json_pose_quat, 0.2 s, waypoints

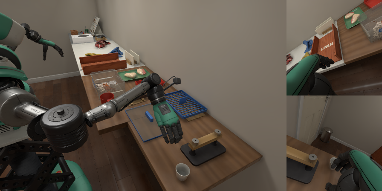R 475 -601 112, 15 -18 -97, -39 -92 11, 38, tips 15 21 124, 21 73 125, 4 73 125, -12 74 122, -27 76 109. L 343 390 204, 0 0 -100, -100 0 0, 96, tips 15 12 123, 21 -106 124, 4 -106 125, -13 -107 122, -28 -104 102. Base. Camera 94 -845 560, 57 63 -53, 75 -67 0
{"right": {"position": [0.475, -0.601, 0.112], "rotation": [0.073, 0.974, -0.193, 0.093], "gripper": 0.038, "thumb": [0.015, 0.021, 0.124], "index": [0.021, 0.073, 0.125], "middle": [0.004, 0.073, 0.125], "ring": [-0.012, 0.074, 0.122], "little": [-0.027, 0.076, 0.109]}, "left": {"position": [0.343, 0.390, 0.204], "rotation": [0.002, -0.707, 0.707, -0.001], "gripper": 0.096, "thumb": [0.015, 0.012, 0.123], "index": [0.021, -0.106, 0.124], "middle": [0.004, -0.106, 0.125], "ring": [-0.013, -0.107, 0.122], "little": [-0.028, -0.104, 0.102]}, "base": [0.000, 0.000, 0.000]}

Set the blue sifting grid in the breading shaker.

{"right": {"position": [0.478, -0.600, 0.111], "rotation": [0.074, 0.974, -0.193, 0.092], "thumb": [0.015, 0.020, 0.124], "middle": [0.004, 0.074, 0.125]}, "left": {"position": [0.345, 0.392, 0.202], "rotation": [0.000, -0.707, 0.707, 0.000]}, "base": [0.026, 0.005, 0.029]}
